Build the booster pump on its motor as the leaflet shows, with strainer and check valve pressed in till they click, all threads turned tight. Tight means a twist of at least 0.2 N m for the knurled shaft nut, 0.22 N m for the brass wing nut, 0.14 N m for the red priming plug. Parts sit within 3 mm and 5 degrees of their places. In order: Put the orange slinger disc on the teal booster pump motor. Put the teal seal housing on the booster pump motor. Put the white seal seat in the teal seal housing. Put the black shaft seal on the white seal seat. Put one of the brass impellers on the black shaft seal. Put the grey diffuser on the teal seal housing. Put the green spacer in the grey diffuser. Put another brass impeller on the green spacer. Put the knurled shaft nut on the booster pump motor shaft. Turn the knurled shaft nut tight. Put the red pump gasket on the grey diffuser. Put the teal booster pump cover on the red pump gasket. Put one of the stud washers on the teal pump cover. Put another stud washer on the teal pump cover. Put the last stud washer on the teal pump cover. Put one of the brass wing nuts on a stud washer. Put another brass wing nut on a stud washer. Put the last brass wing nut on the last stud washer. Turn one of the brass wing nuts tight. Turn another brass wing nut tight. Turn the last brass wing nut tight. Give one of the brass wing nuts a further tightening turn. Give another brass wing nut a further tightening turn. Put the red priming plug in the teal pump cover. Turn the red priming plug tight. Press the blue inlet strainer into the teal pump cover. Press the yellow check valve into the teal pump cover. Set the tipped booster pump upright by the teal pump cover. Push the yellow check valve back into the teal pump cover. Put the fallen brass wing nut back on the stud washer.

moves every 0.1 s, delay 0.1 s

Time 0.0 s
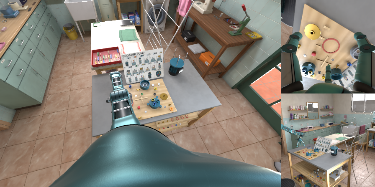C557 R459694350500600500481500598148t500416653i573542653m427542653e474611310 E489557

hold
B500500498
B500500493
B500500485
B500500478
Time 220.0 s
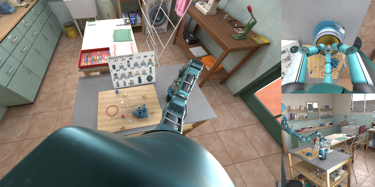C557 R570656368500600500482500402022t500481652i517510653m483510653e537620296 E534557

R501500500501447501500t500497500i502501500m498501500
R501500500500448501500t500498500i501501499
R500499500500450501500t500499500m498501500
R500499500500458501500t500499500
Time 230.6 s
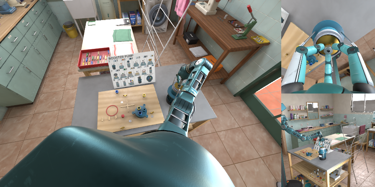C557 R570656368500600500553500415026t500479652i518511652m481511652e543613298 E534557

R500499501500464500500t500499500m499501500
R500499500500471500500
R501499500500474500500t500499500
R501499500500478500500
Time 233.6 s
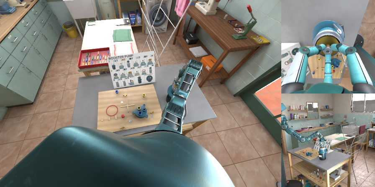C557 R571656368500600500469500405019t500483652i515509652m483510652e535620296 E534557

R498500501499458500500
R499500500499449500500t500498500i501501500m498501500
R500500500500447500500t500498499i501501499m498501500
R500500500501447501500t500498499m497501500
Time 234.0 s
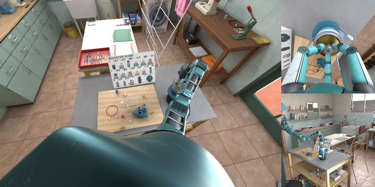C557 R570656368500600499519499402024t500480653i517510653m482510652e540617297 E534557

R500499501501450501500i501501499m499501500
R501499501500459501500
R500499500500469500500
R500500500500475500500i501501500
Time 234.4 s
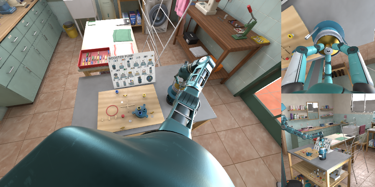C557 R570656368500600500578500438027t500478652i518511652m480511652e547604303 E534557

R500500500500477500500t500499501i501501501
R500499500500483500500
hold
hold
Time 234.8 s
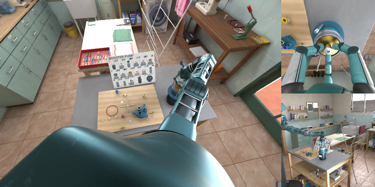C557 R570656368500600500594500466029t500477652i520511652m480511652e550590308 E534557

hold
Rt500504500i496498500m503498500
R500500500500501500500t500505500i495497500m504498500
R500500500500502500500t500505500
R501500500500504500500t500505500i495497500m499500500
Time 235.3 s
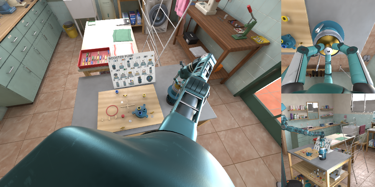C557 R570656368500600500594500467026t500479653i518511653m481511652e551590308 E534557

R501500500500513500500t500502499i496498498m503498499
R500500500500523500500t500507496i490494495m510494495
R500500500500528500500t500511494i486492492m516491492
R500500500500533500500i486492492
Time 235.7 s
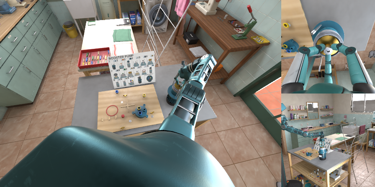C557 R571656368500600500587500450021t500482653i516509653m482510653e549599304 E534557

R500500500500542500500t500509496i488493493m512493494
R500500500500549500500m512493494
R499500500500551500500t500511495i486492492m514492493
R499500500500552500500t500512494i485491491m516491491
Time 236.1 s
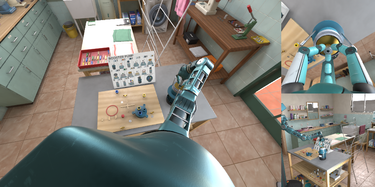C557 R571656368500600499544500410020t500482652i515509652m483510652e543613299 E534557

R499500500500552499500t500513494i484491491
R499499500500543499500
R499499500501523499500
hold
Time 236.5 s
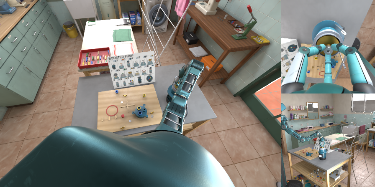C557 R570656368500600500480500402020t500483652i515509652m483510652e536620296 E534557

R499499500500500500500t500510495i486492492m513492493
Rt500508496i488493494m511493495
Rt500505498i493496497m506496497
R499499500500499500500t500501500i499500500m501500500
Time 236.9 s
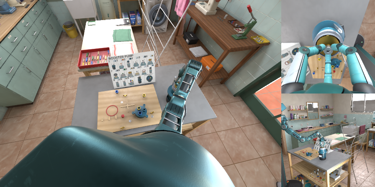C557 R570656368500600501469500405020t500483652i515509652m483510652e535621296 E534557

R499500500499489500500t500499500i501500500m499500500
R500500500499469500500t500499500i501501500m499501500
R500500500500454500500t500498499i501501499m498501499
R501500500500449501500t500498499i501501499m497501499
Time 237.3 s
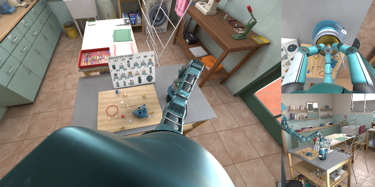C557 R570656368500600499489499401024t500481653i518510653m482510652e537619296 E534557

R501500500500448501500t500498499m499501500
R501500500500447501500
R500500500501453501500t500498501i501501500
R500499500501464500500
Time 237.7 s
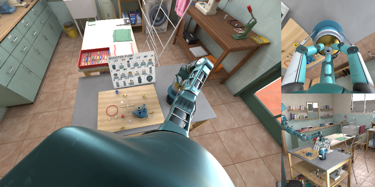C557 R570656368500600499553499415027t500479652i519511652m481511652e545610300 E534557

R500500500500472500500m499500500
R500500501500475500500
R500499500500478500500
R500499500500487500500
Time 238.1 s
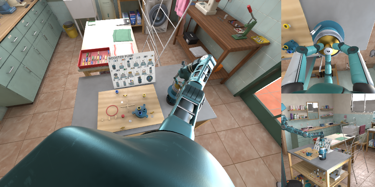C557 R570656368500600500590500457029t500477653i520511652m480511652e549596306 E534557

hold
hold
Rt500501500
Rt500505500i496498500m504498500
R500501500500501500500t500505500
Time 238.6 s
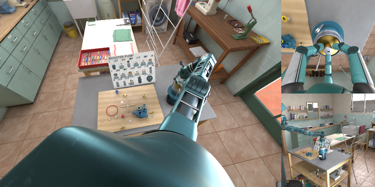C557 R570656368500600500594500467029t500477653i520511652m480512652e551589308 E534557

R500500500500502500500t500505500i496498500
R500500500500504500500t500501500i496497500m499500500
R500501500500513500500t500501500i499500500m501500500
R500501500500523500500t500506497i494496497m507496497
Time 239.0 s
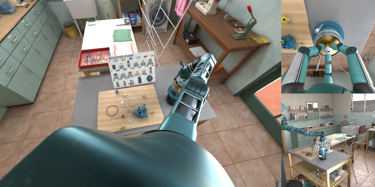C557 R570656368500600500593500464023t500481653i517510653m482511653e550591307 E534557

R500500499500528500500t500511495i489494494m513492494
R500500499500533500500t500515493i484491490m517490491
R500500499500542500500t500510496i489493494m511494495
R500499499500549500500t500510495i488493493m512493494
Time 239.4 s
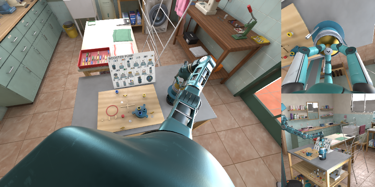C557 R570656368500600500573500431020t500483652i515509652m483510652e547606301 E534557

R500499499500552500500t500511495i486492493m514492493
R499499499500552500500t500513494i485491492m515491492
R499499499500552499500
R499499499500543499500i485491491
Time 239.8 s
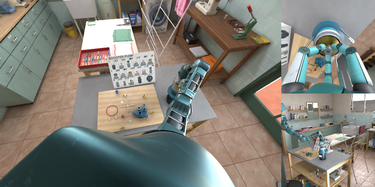C557 R571656368499600500517500401019t500483652i515509652m483510652e539618296 E534557

R498499500500522499500i485491491
R498499500500506499500
hold
R499499500500500500500
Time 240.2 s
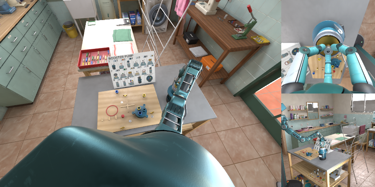C557 R571656368500600500469500405019t500483652i515509652m483510652e535621296 E534557

hold
hold
R499499500499499500500t500507497i491495496m509495496
R498499500499495500500t500501500i499499500m501499500
R498499500500477500500t500499500i501500500m499500500
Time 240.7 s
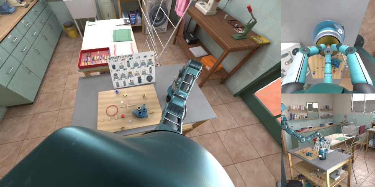C557 R571656368500600500469500405019t500483652i515509652m483510652e535620296 E534557

R499500499500459500500t500499500i501501500m498501500
R500500499500450500500t500498499i501500499
R501500500500447501500t500498499i501501499m497502500
R501500501500447501500t500497499i501501499m498501500
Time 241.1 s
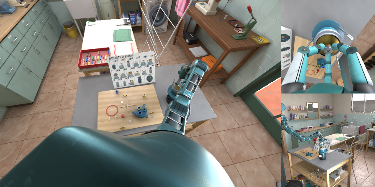C557 R570656368500600499518499402025t500480653i518510653m482511652e540617297 E534557

R500500501500450500500m499500500
R500499500501459500500
R500499500501470501500i501501500
R501500500500476501500
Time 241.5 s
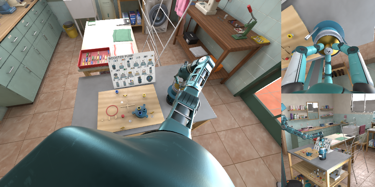C557 R570656368501600500578499438028t500477652i519511652m480511652e547604302 E534557

R501500500500477500500
R500499500500482500500
hold
hold
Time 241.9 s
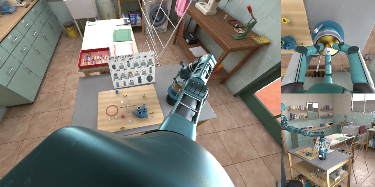C557 R570656368500600500594500466029t500477652i520511652m480511652e551590308 E534557

hold
Rt500499500
Rt500503500i497498500m504498500
R500501500500501500500
R500500500500502500500i497498500m504498500
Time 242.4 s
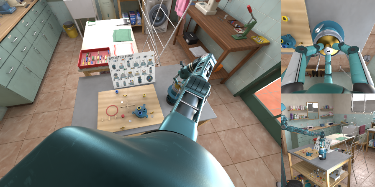C557 R570656368500600500594500467028t500477652i520511652m481511652e551588308 E534557

R500500500500504500500t500503501i496498501m500500499
R500500500500512500500t500504501m499500500
R500500500500522500500t500499500i499500500m501499500
R500501499500527500500t500503497i494497496m509495496
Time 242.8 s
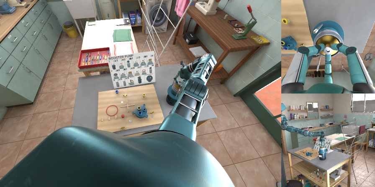C557 R571656368500600500591500459023t500481653i516509653m482511652e550594306 E534557

R500501499500532500500t500508495i488493492m515491492
R499501500500541500500t500512494i484491490m518490490
R499500500500549500500m516491491
R499499500500552500500i485491492
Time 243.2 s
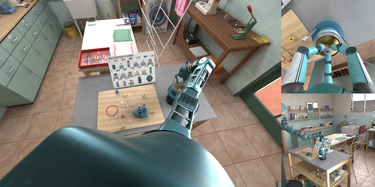C557 R571657368500600500562500421020t500482651i515509652m484509652e545609300 E534557

R499499500500552500500m516491492
R499499500500552499500
R499499501500544499500
R499499501500524499500
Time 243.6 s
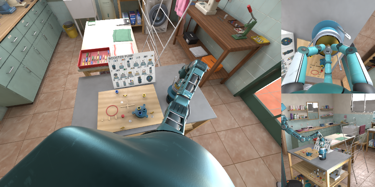C557 R571656368499600500490500400019t500482651i515509652m484509652e538619296 E534557

hold
R499499501500501500500
hold
hold
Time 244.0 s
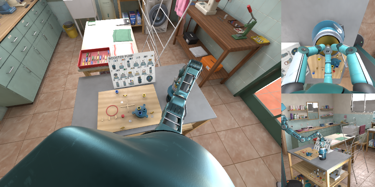C557 R571656368500600500469500405019t500482651i515509652m484509652e535621296 E534557

R499499501500499499500t500506497i491495495m510494495
R499500501500495499500t500501499i498499499m502499499
R499500501500477500500t500499500i501500500m499500500
R499500501499458500500t500498500i501501500m499501500
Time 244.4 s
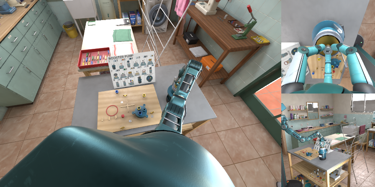C557 R571656368500600500471500404021t500482651i516509652m484509652e535621296 E534557

R500500501499449500500t500498500i501501500m498501500
R500500500500448501500
R501500500500448501500
R501500500501449501500t500501500
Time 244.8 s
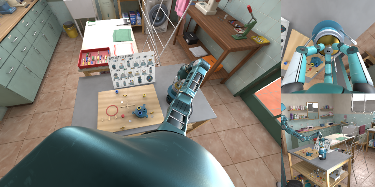C557 R570657368500600499537499407025t500479651i518511652m482510652e542614298 E534557

R500499500501459501500i499500499
R500499500500470500500t500500501i501500499m499501500
R500499500500475500500t500498501i501501500
R501500500500477500500
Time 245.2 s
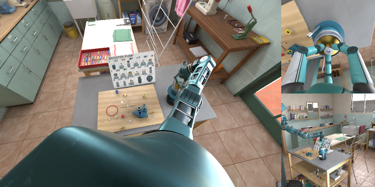C557 R570657368500600500584500445025t500480651i518510652m481511652e548601304 E534557

R501500500500483500500
R500499500500492500500t500499500
hold
Rt500499500m499500500
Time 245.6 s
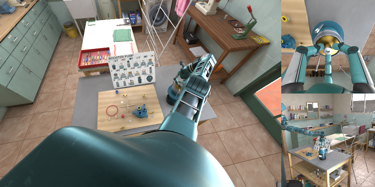C557 R570656368500600500595500467028t500478652i519511652m481511652e551588308 E534557

hold
Rt500504500i496498500m504498500
R500500500500501500500
R500500500500502500500t500504500
R500500500500502500500t500504500i496498500m499500500
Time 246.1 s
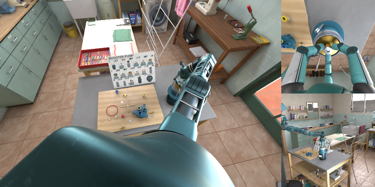C557 R571656368500600500594500467024t500480652i517510652m482510653e551589308 E534557

R500501500500508500500t500502499i496498498m504498498
R500501500500519500500t500507497i490494495m511494495
R500501500500526500500t500508496i489494494m514492494
R500500500500529500500t500510495i487493493m515491492
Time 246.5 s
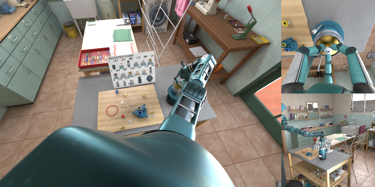C557 R571656368500600500589500454021t500481652i516509652m482510652e549597305 E534557

R499500500500537500500t500511495i486492492m516491492
R499500500500546500500t500508497i490494495m511493495
R499500500500551500500t500508496i489494494m512493494
R499500500500552500500t500510496i487493494m514492493
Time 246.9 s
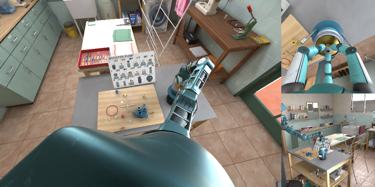C557 R571656368500600499553500415020t500482652i515509652m483510652e544612299 E534557

R499500500500552499500t500511495i486492492m515491492
R499500501500550499500t500512494i485492491m516491491
R499500501500533499500
R499499501500513500500
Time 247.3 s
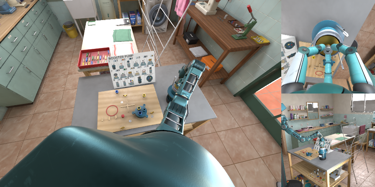C557 R570656368499600500480500402020t500482652i515509652m484509652e537620296 E534557

hold
R500499501500500500500
Rt500509496i488493494m512493494
R499499501500499499500t500503499i495497498m505497498
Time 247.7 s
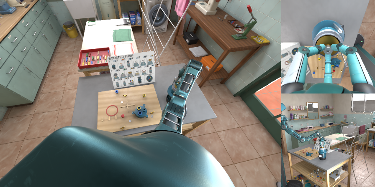C557 R570657368499600500469500405019t500482652i515509652m484509652e535620296 E534557

R499500501500496499500t500499500i501500500m499500500
R499500501500479500500t500499500
R500500500499460500500t500498500i501501500m499501500
R501500500499450500500t500498500m498501500
